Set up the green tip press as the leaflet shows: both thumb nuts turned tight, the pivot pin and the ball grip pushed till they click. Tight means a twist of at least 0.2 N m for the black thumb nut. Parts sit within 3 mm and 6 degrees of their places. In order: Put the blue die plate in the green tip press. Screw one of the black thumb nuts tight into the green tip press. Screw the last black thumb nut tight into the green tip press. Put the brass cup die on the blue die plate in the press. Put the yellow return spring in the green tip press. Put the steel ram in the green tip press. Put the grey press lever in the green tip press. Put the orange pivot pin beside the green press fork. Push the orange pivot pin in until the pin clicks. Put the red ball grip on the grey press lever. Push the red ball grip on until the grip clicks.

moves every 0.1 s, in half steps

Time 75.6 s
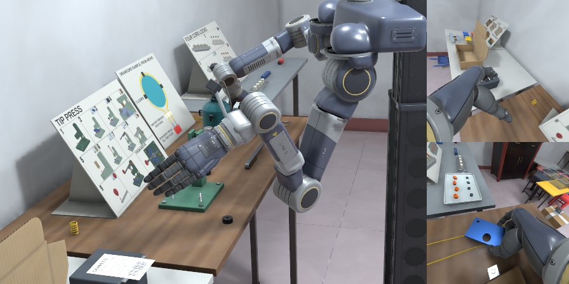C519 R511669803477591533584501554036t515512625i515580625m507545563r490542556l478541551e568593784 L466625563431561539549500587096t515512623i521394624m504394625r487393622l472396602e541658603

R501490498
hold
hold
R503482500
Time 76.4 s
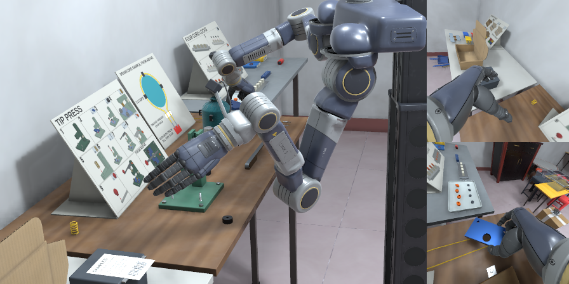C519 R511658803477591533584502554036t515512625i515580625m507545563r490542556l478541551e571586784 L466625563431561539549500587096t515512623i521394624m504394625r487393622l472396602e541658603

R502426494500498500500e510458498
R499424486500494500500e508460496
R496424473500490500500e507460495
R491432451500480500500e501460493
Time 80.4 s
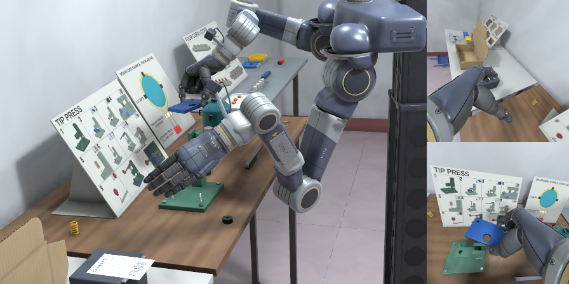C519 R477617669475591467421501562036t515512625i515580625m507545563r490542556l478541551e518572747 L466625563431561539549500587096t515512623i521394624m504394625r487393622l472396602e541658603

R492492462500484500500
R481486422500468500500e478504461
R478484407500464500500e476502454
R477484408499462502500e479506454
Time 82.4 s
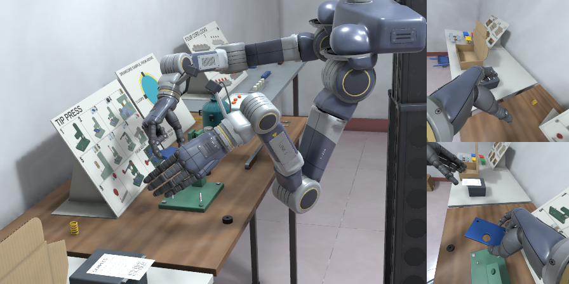C519 R463638625528591469424501434036t515512624i515580625m507545563r490543556l478541550e508601726 L466625563431561539549500587096t515512623i521394624m504394625r487393622l472396602e540658603

R496544502499464502500
R496544502499462502500
R496544499499462502500
R496544499502462501500
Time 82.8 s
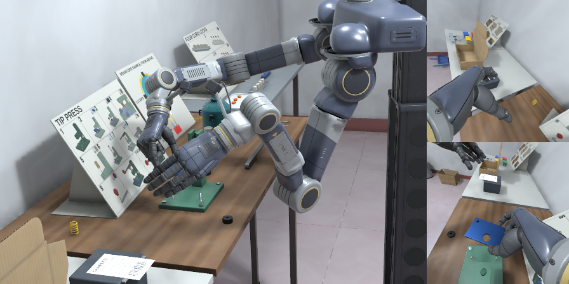C519 R461647625534591476443500418036t515512624i515580625m507545563r490543556l478541550e508607718 L466625563431561539549500587096t515512623i521394624m504394625r487393622l472396602e541658603

R496548499502462501500
R496550499500466503500
R500550500499476502500
R502546501500488500500
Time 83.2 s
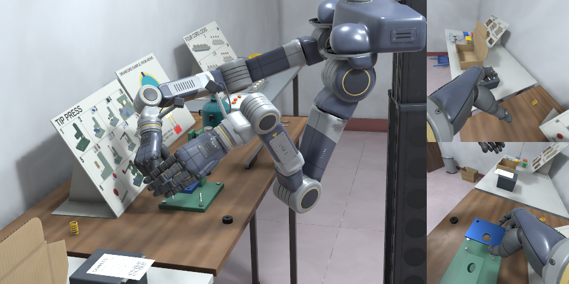C519 R461659624539591486466500406036t515512624i515580625m507545563r490543556l478541550e508610705 L466626562431561539549500587096t515512623i521394624m504394625r487393622l472396602e541658603

R502534504
R503518503
hold
hold
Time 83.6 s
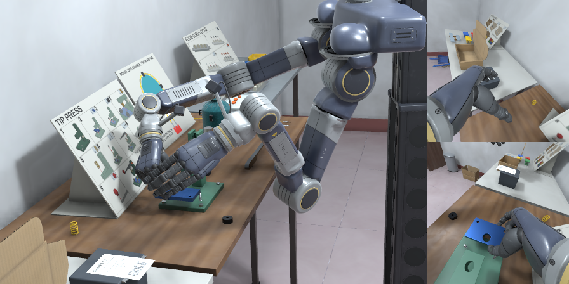C519 R461663625539591487466501406036t515512624i515580625m507545563r490543556l478541550e509612703 L466625563431561539549500587096t515512623i521394624m504394625r487393622l472396602e541658603

hold
hold
hold
R502496504
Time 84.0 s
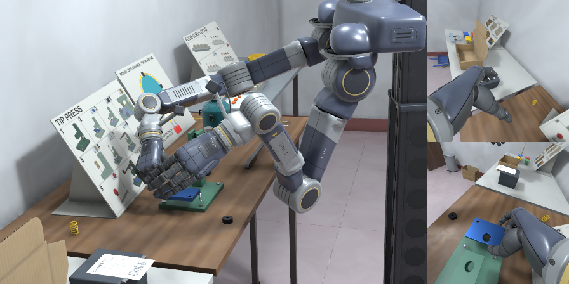C519 R460663624539591487466501406036t515512624i515580625m507545563r490543556l478541550e509612703 L466626562431561539549500587096t515512623i521394624m504394625r487393622l472396602e541658603

hold
hold
hold
R508496512
R512496523502500501500
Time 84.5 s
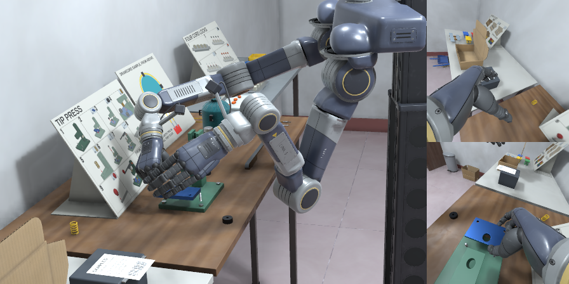C519 R461663626538591487466501406036t515512624i515580625m507545563r490543556l478541550e509612704 L466626562431561539549500587096t515512623i521394624m504394625r487393622l472396602e541658603

R514498533e500502544
R518498538502500501500
R519498539
R518498538503500500500
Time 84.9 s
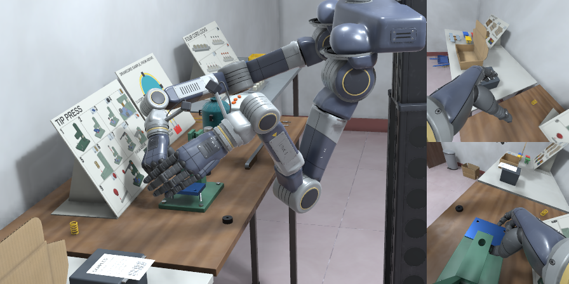C519 R464663633537592488466502406036t515512624i515580625m507545563r490543556l478541550e509614715 L466625563431561539549500587096t515512623i521394624m504394625r487393622l472396602e541658603

R516498534
R515500528
R512500520
R507498514
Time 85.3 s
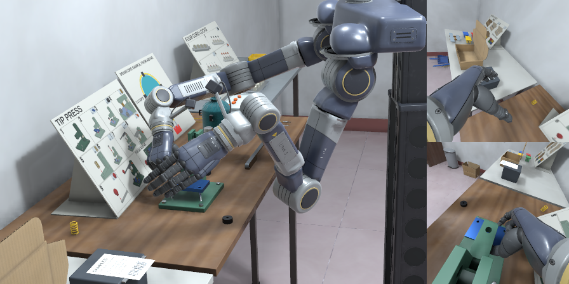C519 R467664639538592489466503406036t515512624i515580625m507545563r490543556l478541550e511616722 L466625563431561539549500587096t515512623i521394624m504394625r487393622l472396602e541658603

hold
hold
hold
hold
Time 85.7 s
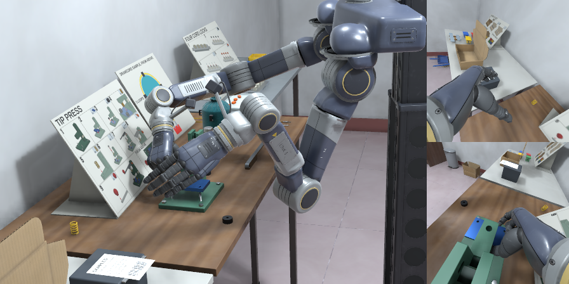C519 R467664640538592489466503406036t515512624i515580625m507545563r490543556l478541550e511616723 L466625563431561539549500587096t515512623i521394624m504394625r487393622l472396602e541658603

hold
R502500501499500502500
R503502500
R503506500
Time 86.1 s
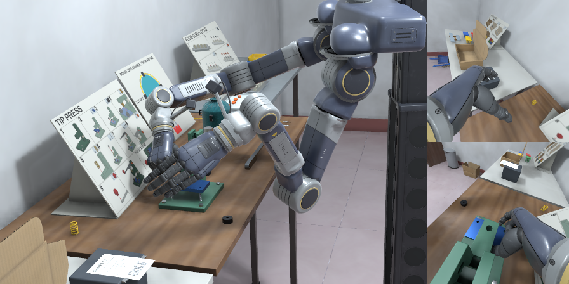C519 R467664640537592489466502406036t515512624i515580625m507545563r490543556l478541550e511616723 L466625563431561539549500587096t515512623i521394624m504394625r487393622l472396602e541658603

R502508501
R502508501
R502508501
R503508503
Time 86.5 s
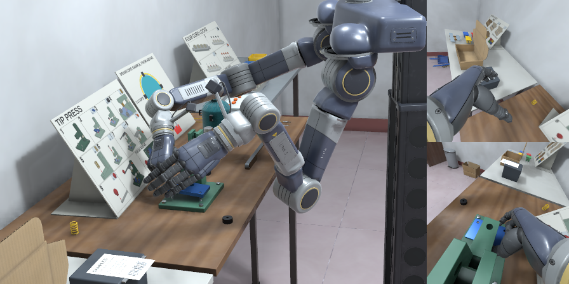C519 R467667639537592488466502406036t515512624i515580625m507545563r490543556l478541550e512617722 L466625563431561539549500587096t515512623i521394624m504394625r487393622l472396602e541658603

R503510503
R503510503
R502508501t503522497
R502508501
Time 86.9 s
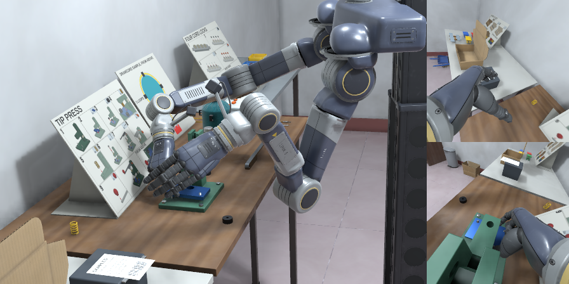C519 R467669639537592489466502406036t515512624i515580625m507545563r490543556l478541550e512619722 L466625563431561539549500587096t515512623i521394624m504394625r487393622l472396602e541658603

R503508503
R503506503
R502506504
hold
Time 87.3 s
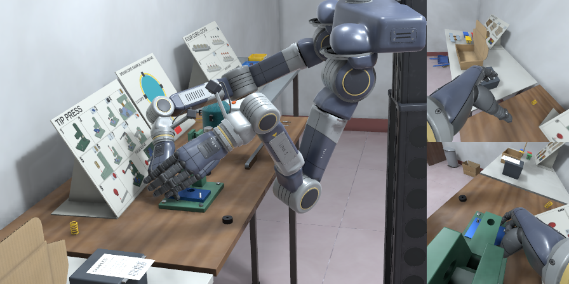C519 R467671639537592488466502406036t516512624i515580625m507545563r490543556l478541550e512620721 L466625562431561539549500587096t515512623i521394624m504394625r487393622l472396602e541658603

R503502503
hold
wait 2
Rt501511499i501488499
Rt500499500i500499500
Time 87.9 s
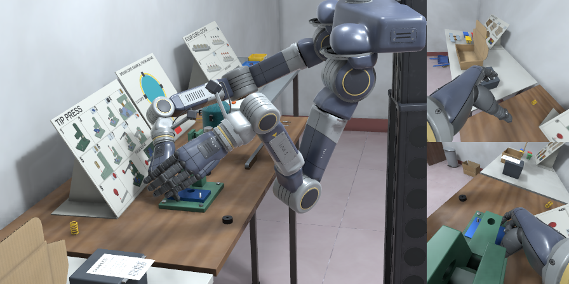C519 R467671639537592489466502406036t516512624i515581625m507545563r490543556l478541550e513620721 L466626562431561539549500587096t515512623i521394624m504394625r487393622l472396602e541658603

Rt500498500i500501500
Rt500497500i500502500
Rt500497500i500503500
R502498501t500493500i500507500m500499503r500499502l500499501
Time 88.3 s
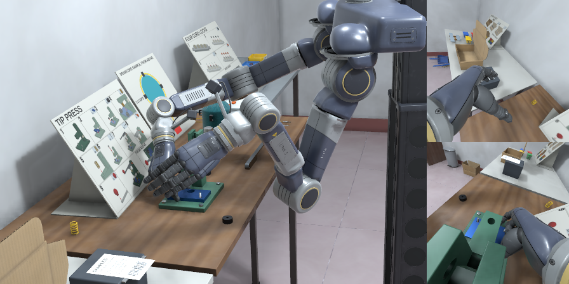C519 R467671640537592489466502406041t515508624i515584625m507545563r490543556l478541550e513620721 L466625563431561539549500587096t515512623i521394624m504394625r487393622l472396602e541658603

Ri500507500m500499507r500497503l501498505
Rt500496500i500504500m500498507r500498506l500499504
Rt500499500m500499507r500499504l501498504
Rm500500505r500500503l500499504
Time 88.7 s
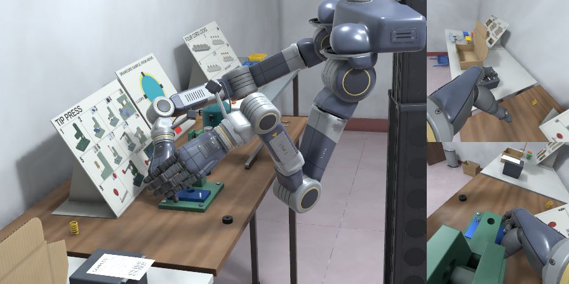C519 R467671639537592489466502406048t515503624i515590625m507543570r490541561l478540555e512620721 L466625563431561539549500587096t515512623i521394624m504394625r487393622l472396602e541658603

R497496503r500500502l501499504
R488492505r500500502l500501503
R477488509r500500502l501500502
R468484510m500500501r500500502l500500501
